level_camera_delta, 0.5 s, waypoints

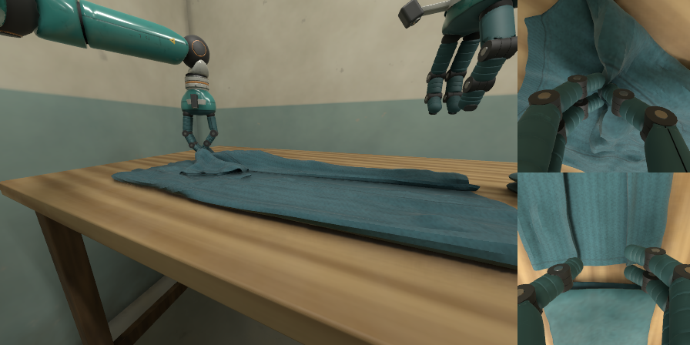R 273 -34 260, 0 100 0, 41 0 91, 40, tips 0 -29 146, 12 28 147, -12 28 147. L -162 58 502, -1 100 -1, 100 1 5, 0, tips 0 6 147, 12 -7 147, -12 -6 148. Base. Head 34 15. Camera 114, 0 26 97, 100 0 0

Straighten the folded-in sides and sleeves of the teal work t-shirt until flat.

R500500500500500500501t500499499i500500500m500500500 L502500502501499500555t500533499i500471500m500471499
